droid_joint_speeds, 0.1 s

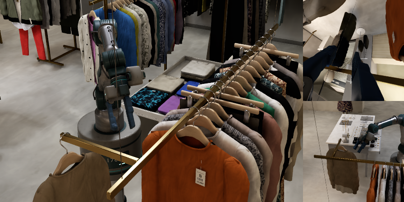R joints 4 11 82 9 42 -13, 702 -20 1527, 71 6 -70, -9 100 0, 46. Torso joints 365. Camera 1927 -251 2298, -85 22 -48, 25 97 -1

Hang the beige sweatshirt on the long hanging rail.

[-0.04, -0.07, 0.23, -0.84, -0.37, 1.13, 0.49, 0.000]
